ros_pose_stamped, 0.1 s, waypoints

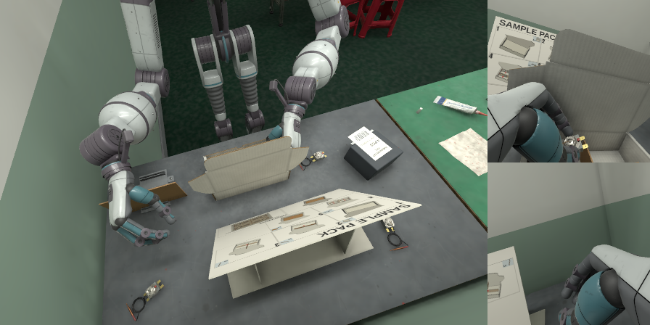R 696 -326 964, 49 60 -63, 85 -50 18, 16, tips 21 39 153, 30 76 154, 6 76 154. L 560 -17 886, 17 -74 -65, -98 -9 -16, 7, tips 22 -38 153, 24 -77 154, 9 -55 79. Base. Camera 888 -137 1489, -50 8 -86, 28 96 -8
right_pose: {position: {x: 0.6963, y: -0.3256, z: 0.9643}, orientation: {x: -0.763, y: -0.483, z: -0.406, w: 0.137}}
right_gripper: {position: 0.0160}
right_thumb: {thumb_x: 0.0212, thumb_y: 0.0394, thumb_z: 0.1528}
right_index: {index_x: 0.0302, index_y: 0.0758, index_z: 0.1542}
right_middle: {middle_x: 0.0057, middle_y: 0.0759, middle_z: 0.1541}
left_pose: {position: {x: 0.5597, y: -0.0172, z: 0.8860}, orientation: {x: 0.648, y: -0.637, z: 0.353, w: 0.225}}
left_gripper: {position: 0.0072}
left_thumb: {thumb_x: 0.0224, thumb_y: -0.0384, thumb_z: 0.1530}
left_index: {index_x: 0.0243, index_y: -0.0766, index_z: 0.1542}
left_middle: {middle_x: 0.0087, middle_y: -0.0553, middle_z: 0.0786}
base: {forward: 0.0000, left: 0.0000, turn_left: 0.000}

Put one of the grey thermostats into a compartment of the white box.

right_pose: {position: {x: 0.6961, y: -0.3257, z: 0.9651}, orientation: {x: -0.762, y: -0.487, z: -0.405, w: 0.138}}
right_gripper: {position: 0.0164}
right_middle: {middle_x: 0.0057, middle_y: 0.0762, middle_z: 0.1539}
left_pose: {position: {x: 0.5593, y: -0.0163, z: 0.8744}, orientation: {x: 0.650, y: -0.636, z: 0.352, w: 0.223}}
left_gripper: {position: 0.0000}
left_thumb: {thumb_x: 0.0236, thumb_y: -0.0484, thumb_z: 0.1506}
left_index: {index_x: 0.0256, index_y: -0.0671, index_z: 0.1515}
left_middle: {middle_x: 0.0087, middle_y: -0.0554, middle_z: 0.0786}
base: {forward: 0.0002, left: -0.0003, turn_left: 0.000}
